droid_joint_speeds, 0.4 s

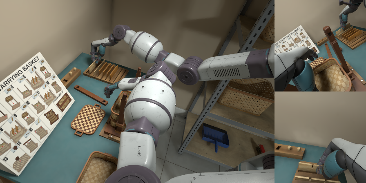R joints 56 19 7 53 29 -62 1, 915 -443 71, 8 33 -94, 97 -25 -1, 0, tips 21 49 153, 25 68 155, 9 54 82. L joints 84 20 -92 110 32 -86 90, 609 -128 151, 1 -2 -100, -100 5 -1, 119, tips 22 38 136, 30 -146 143, 6 -146 144. Torso joints 542. Base. Camera 487 456 795, 10 -71 -69, -95 -28 15

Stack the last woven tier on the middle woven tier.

[-0.17, -0.06, -0.03, 0.65, -0.12, -0.36, 0.31, 1.00, 0.000, 0.000, 0.000, 0.000, 0.000, 0.000, 0.000, 0.003, -0.003, 0.16, 0.26, 0.11, 0.30, 0.20, -0.11, -0.05, 0.00, 0.000, -0.010, 0.008, 0.000, 0.000, 0.000, 0.000, 0.000, 0.000, -0.002, 0.000, 0.000, 0.000]
